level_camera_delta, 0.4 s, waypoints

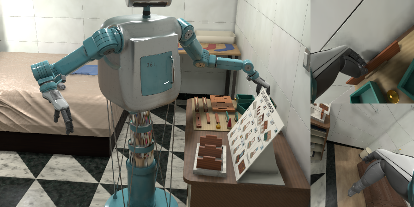R -348 593 1234, 0 100 1, 65 1 -76, 96, tips 15 -12 123, 21 106 124, 4 106 125. L 658 769 2007, 0 100 0, -100 0 7, 2, tips 15 -38 124, 22 -55 125, 4 -55 125. Base. Camera 832, 1 38 93, 100 -1 0

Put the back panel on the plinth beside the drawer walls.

R500500500t500500500i500500500 L494463496500505501498t501490497i499506497m500504498
